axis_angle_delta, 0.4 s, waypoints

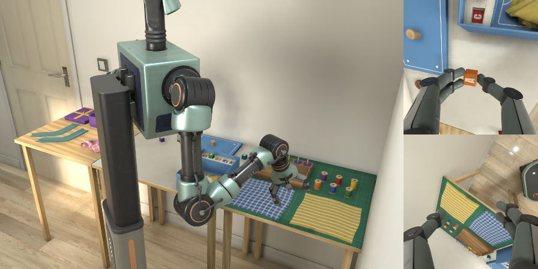R 434 -268 1049, 42 0 -91, -85 34 -40, 92, tips 0 -55 146, 12 54 147, -12 54 147. L 334 486 934, 14 14 -98, -73 -66 -20, 20, tips 0 18 145, 12 -18 146, -12 -19 146. Base. Camera -313 -1114 1819, 38 81 -44, 91 -42 0

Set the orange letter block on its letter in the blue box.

right position: 0.0 0.0 0.0; rotation: 0.99 -0.12 0.09 0.1; gripper: 9.2; thumb: 0.0 0.0 0.0; index: 0.0 0.0 0.0; middle: 0.0 0.0 0.0
left position: 10.3 -12.1 -0.1; rotation: 0.00 0.03 -1.00 5.2; gripper: 0.5; thumb: 0.0 -1.0 -0.4; index: 0.0 0.9 -0.3; middle: 0.0 0.6 -0.2
base: 0.0 0.0 0.0
